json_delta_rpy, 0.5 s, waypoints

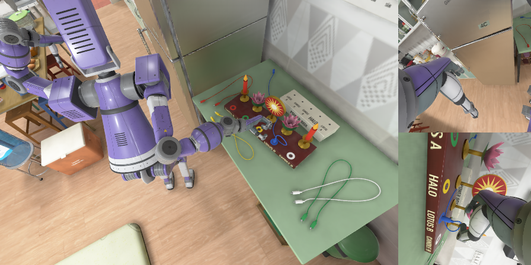R -122 -670 100, -56 -74 -37, 80 -60 1, 19, tips 17 23 106, 17 70 107, 7 44 74, -10 41 66. L 267 217 429, 0 0 -100, -82 57 0, 96, tips 15 12 123, 21 -106 124, 4 -106 125, -13 -107 122. Base. Camera -556 -434 924, 51 11 -85, -8 -98 -17

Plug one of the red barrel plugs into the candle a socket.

{"right": {"position": {"x": 4.3, "y": 4.1, "z": 9.6}, "rotation": {"roll": -0.1, "pitch": 0.0, "yaw": -7.0}, "thumb": {"thumb_x": -0.4, "thumb_y": -0.6, "thumb_z": -0.1}, "index": {"index_x": -0.5, "index_y": 0.6, "index_z": 0.0}, "middle": {"middle_x": 0.0, "middle_y": 0.0, "middle_z": 0.1}, "ring": {"ring_x": -0.1, "ring_y": 0.4, "ring_z": -0.1}}, "left": {"position": {"x": 0.0, "y": 0.0, "z": 0.1}}, "base": {"forward": 0.0, "left": -0.1, "turn_left": 0.0}}
